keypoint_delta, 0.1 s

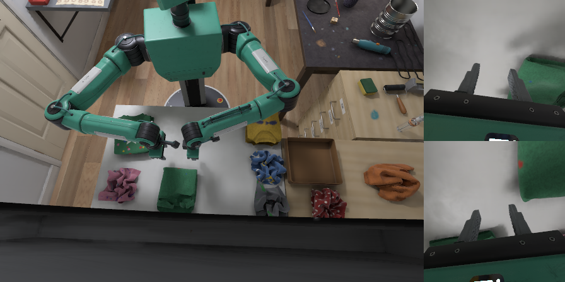R -230 888 302, 4 100 0, -3 0 -100, 50. L -90 889 300, -6 100 0, -4 0 -100, 50. Base. Camera 970, -1 93 37, 100 1 0

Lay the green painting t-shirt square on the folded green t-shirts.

R499500495 L500500494 B500500500
